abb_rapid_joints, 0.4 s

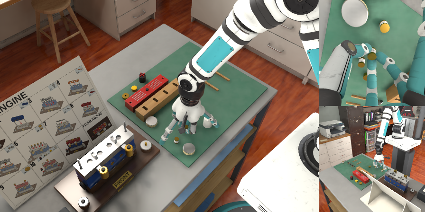R joints -15 28 128 0 24 35, 453 102 54, 1 0 -100, 94 -35 1, 13, tips 0 -14 146, 102 -33 138, 8 12 147, -9 12 147, -102 -33 138. Torso joints 757. Base. Camera 43 588 951, 47 -41 -78, -65 -76 1
MoveAbsJ [-14.6,28.0,127.5,-0.5,24.1,35.3], vmax, fine, tool0;
g_MoveTo 12.9;
Set_thumb [0.0,-14.2,146.5];
Set_index [101.7,-33.1,137.8];
Set_middle [8.5,11.6,146.8];
Set_ring [-8.9,11.9,146.5];
Set_little [-102.5,-33.1,137.9];
Set_torso [757.3];
Set_base [0.0,0.0,0.0];

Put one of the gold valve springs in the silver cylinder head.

MoveAbsJ [-20.7,18.1,123.8,-0.2,37.8,32.9], vmax, fine, tool0;
g_MoveTo 0.0;
Set_thumb [0.0,-11.9,144.8];
Set_index [101.3,-32.7,137.9];
Set_middle [7.1,9.7,144.9];
Set_ring [-7.0,9.9,144.9];
Set_little [-103.4,-33.1,137.0];
